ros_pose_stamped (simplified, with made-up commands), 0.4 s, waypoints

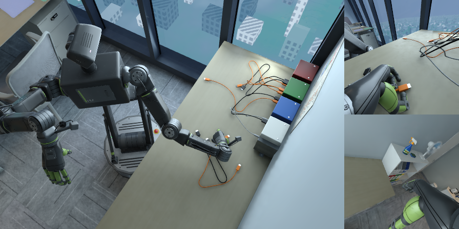R 502 -49 525, 0 0 -100, 100 0 0, 96, tips 15 -12 123, 21 106 124, 4 106 125, -13 107 122, -28 104 102. L 267 643 5, -24 43 -87, 89 45 -2, 18, tips 17 -24 107, 17 -70 108, 6 -43 74, -10 -40 66, -21 -39 60. Base. Camera 837 399 1526, -45 -3 -89, 10 99 -8
right_pose: {position: {x: 0.5019, y: -0.0491, z: 0.5251}, orientation: {x: 0.707, y: 0.707, z: -0.001, w: 0.000}}
right_gripper: {position: 0.0960}
right_thumb: {thumb_x: 0.0150, thumb_y: -0.0120, thumb_z: 0.1231}
right_index: {index_x: 0.0211, index_y: 0.1057, index_z: 0.1242}
right_middle: {middle_x: 0.0040, middle_y: 0.1063, middle_z: 0.1253}
right_ring: {ring_x: -0.0125, ring_y: 0.1067, ring_z: 0.1216}
right_little: {little_x: -0.0282, little_y: 0.1044, little_z: 0.1022}
left_pose: {position: {x: 0.2668, y: 0.6430, z: 0.0053}, orientation: {x: -0.508, y: -0.822, z: -0.126, w: 0.223}}
left_gripper: {position: 0.0176}
left_thumb: {thumb_x: 0.0172, thumb_y: -0.0240, thumb_z: 0.1066}
left_index: {index_x: 0.0169, index_y: -0.0700, index_z: 0.1076}
left_middle: {middle_x: 0.0057, middle_y: -0.0433, middle_z: 0.0738}
left_ring: {ring_x: -0.0100, ring_y: -0.0400, ring_z: 0.0660}
left_little: {little_x: -0.0215, little_y: -0.0390, little_z: 0.0598}
base: {forward: 0.0000, left: 0.0000, turn_left: 0.000}

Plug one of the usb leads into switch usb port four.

right_pose: {position: {x: 0.5021, y: -0.0498, z: 0.5250}, orientation: {x: 0.707, y: 0.707, z: -0.001, w: -0.001}}
left_pose: {position: {x: 0.2675, y: 0.6433, z: -0.0047}, orientation: {x: -0.509, y: -0.822, z: -0.126, w: 0.222}}
left_gripper: {position: 0.0181}
left_thumb: {thumb_x: 0.0173, thumb_y: -0.0240, thumb_z: 0.1066}
left_index: {index_x: 0.0171, index_y: -0.0702, index_z: 0.1077}
left_middle: {middle_x: 0.0057, middle_y: -0.0439, middle_z: 0.0733}
left_ring: {ring_x: -0.0100, ring_y: -0.0400, ring_z: 0.0661}
left_little: {little_x: -0.0209, little_y: -0.0390, little_z: 0.0591}
base: {forward: 0.0002, left: -0.0001, turn_left: 0.000}
